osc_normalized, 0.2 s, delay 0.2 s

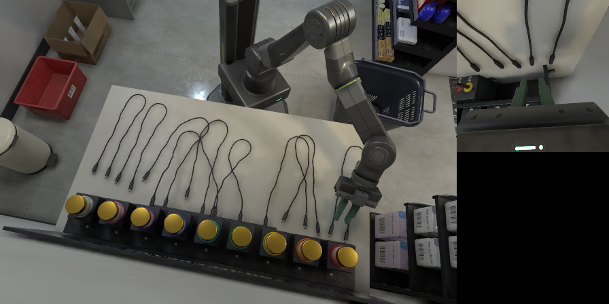R 746 -146 80, 48 -52 -71, 74 68 0, 21. Base. Camera 662 -495 882, -30 17 -94, 47 88 1

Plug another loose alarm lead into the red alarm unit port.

[0.056, -0.061, -0.137, 0.001, 0.002, -0.008, 0.63, 0.000, 0.000, 0.000]
